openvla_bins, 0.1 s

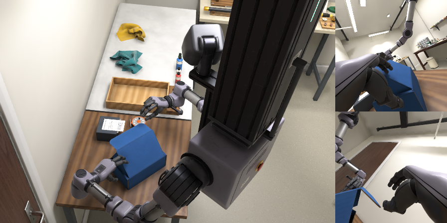R -110 23 1780, -75 66 -10, -27 -45 -85, 39, tips 15 20 124, 23 74 125, 5 74 125, -11 40 66, -27 38 59. L -218 273 1660, 46 20 86, -45 89 3, 80, tips 15 1 124, 25 -94 125, 5 -94 126, -11 -41 66, -27 -38 60. Base. Camera 1562, 6 -68 -73

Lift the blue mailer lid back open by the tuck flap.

128 134 130 124 130 129 92 128 130 128 128 128 128 128 127 128 128 128 128 128 128 128 128 128 128 128 128 128 213 128 128 128 128 128 128 128 128 128 128 128 128 128 128 128 128 128 128
